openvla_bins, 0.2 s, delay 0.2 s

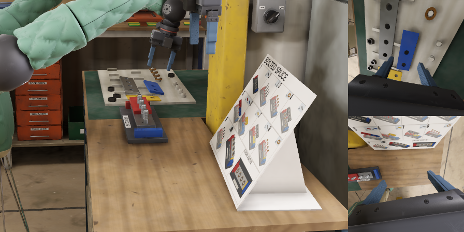R 65 -168 1351, -3 95 30, 28 30 -91, 110. L -55 -188 2151, -27 93 25, 95 20 25, 64. Camera 581, 3 -95 -30

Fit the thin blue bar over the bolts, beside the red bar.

128 128 128 128 128 128 255 128 128 128 128 128 128 148
